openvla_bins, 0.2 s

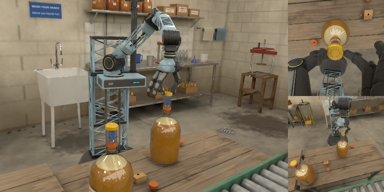R 128 -28 1383, -3 97 24, -88 8 -47, 42, tips 0 -35 176, 30 101 173, 0 30 178, -30 100 174. Camera 1428, 4 -97 -26

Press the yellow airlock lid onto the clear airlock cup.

128 129 128 128 128 128 45 128 128 128 128 128 128 128 128 128 128 128 128
